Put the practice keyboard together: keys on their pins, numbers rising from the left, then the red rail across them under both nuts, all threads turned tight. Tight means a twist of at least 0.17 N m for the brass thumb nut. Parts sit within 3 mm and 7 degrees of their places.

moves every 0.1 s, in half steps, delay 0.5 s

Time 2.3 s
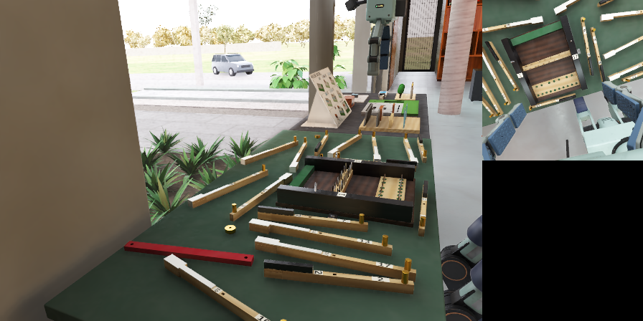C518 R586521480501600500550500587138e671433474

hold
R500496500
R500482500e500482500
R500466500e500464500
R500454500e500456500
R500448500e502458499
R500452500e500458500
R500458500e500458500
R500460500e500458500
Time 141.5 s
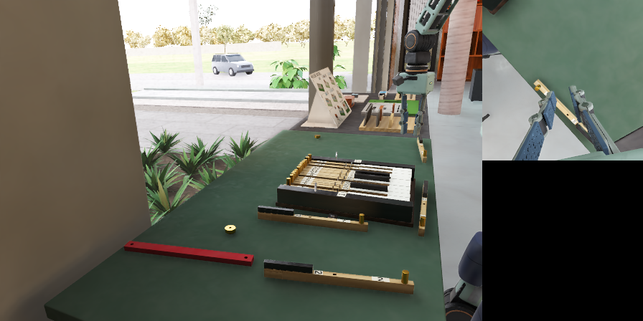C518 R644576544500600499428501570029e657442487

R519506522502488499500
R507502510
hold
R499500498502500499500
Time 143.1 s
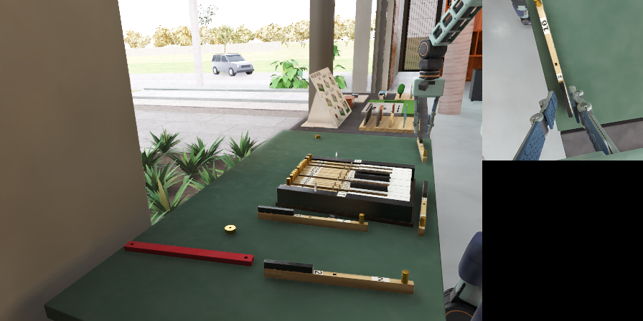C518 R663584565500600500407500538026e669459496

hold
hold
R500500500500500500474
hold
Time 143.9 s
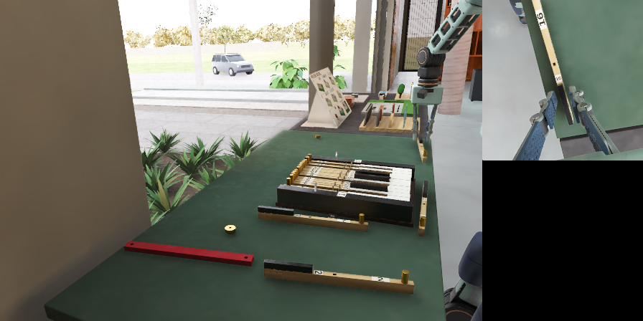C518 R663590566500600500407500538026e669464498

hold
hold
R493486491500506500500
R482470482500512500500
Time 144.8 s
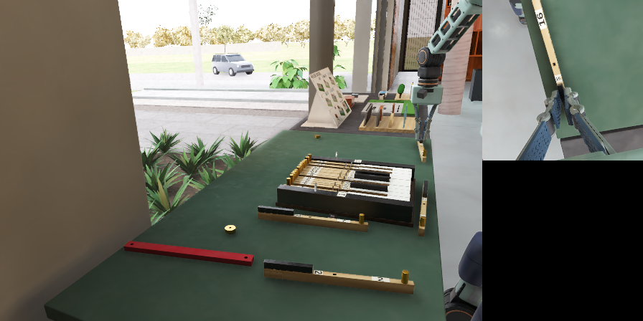C518 R663589565500600500408500540009e669462497

R412470411496554501500
R413488413496554501500
R410496411497554503500
R413500413499552502500
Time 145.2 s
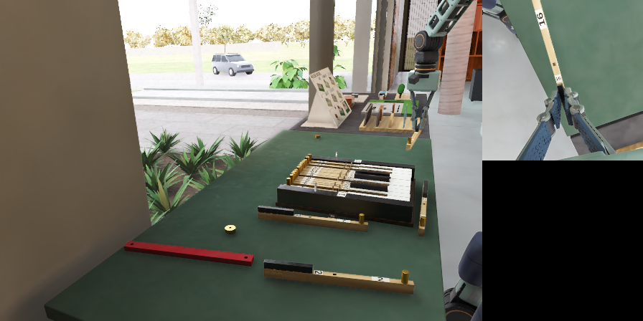C518 R652574554500600501420499560009e661445488

R415500414498552501500
R415500412498554501500
R415500412499554502500
R414500410499554502500
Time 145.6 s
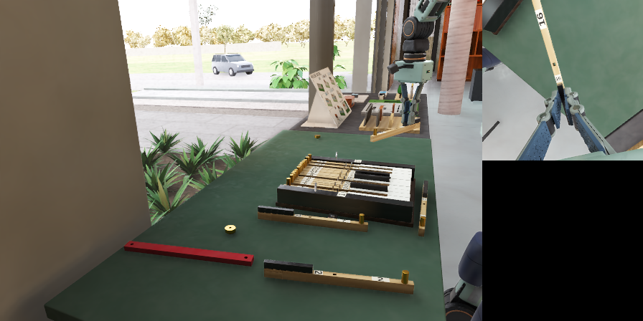C518 R631566533501600501454500589009e644428475

R415500412499554502500
R421500420498548501500
R430504430496542501500
R448514448499532502500
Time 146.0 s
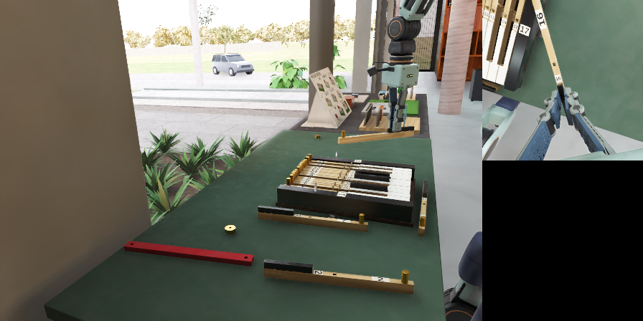C518 R615566516501600501488499599009e633424468

R464526462499524502500
R479528479499514502500
R492524494
R500514500
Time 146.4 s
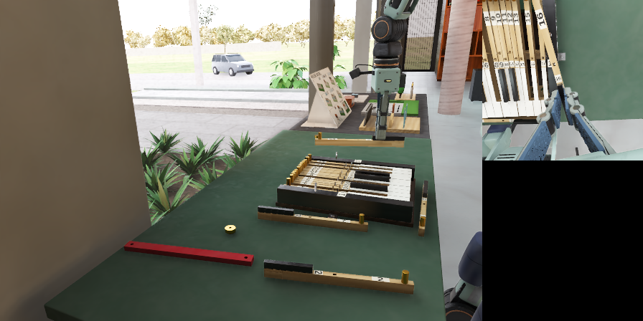C518 R595566495501600501530499595009e619421456

hold
hold
hold
R498500501
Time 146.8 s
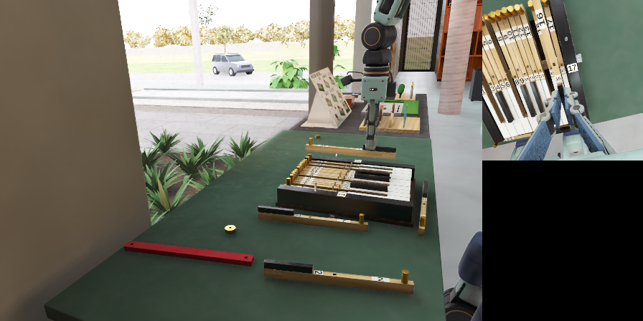C518 R588570489501600500545500589009e614422457

R494502502499500498500
R492504502
R490506503499500498500
R494506502
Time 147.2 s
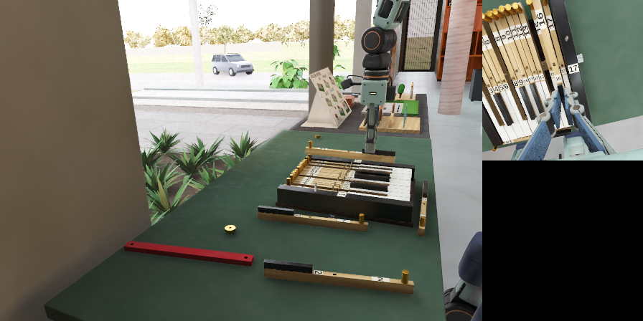C518 R588572489500600500545500589009e613423458

R498508501
R500508500
R502510499
R502510499501500502500
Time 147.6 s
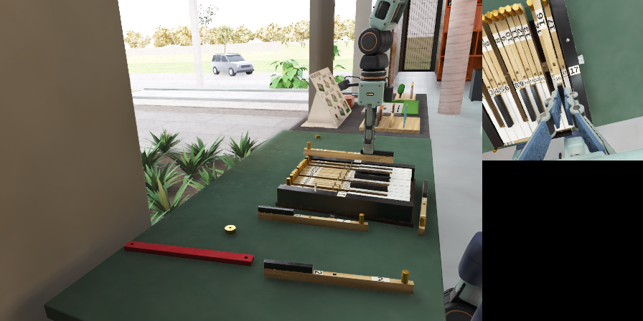C518 R586573489501600499545500589009e611424459

R500510500
R500510500501500504500
R500510500
R500508500
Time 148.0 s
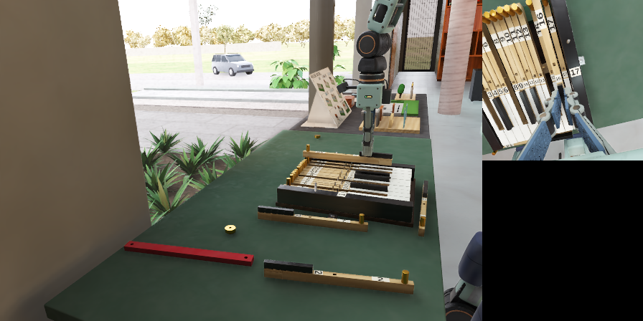C518 R586574489502600499545500589009e610425460

R500508500
R500510500500498500500
R500510500
R500508500
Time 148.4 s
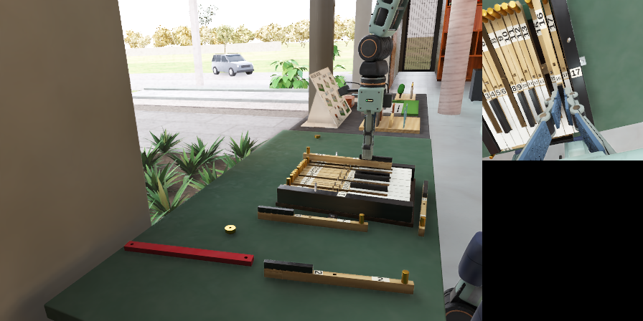C518 R587577489500600500545500589009e610426461

R500508500500502500500
R500508500
R500508500
R500508500499500498500
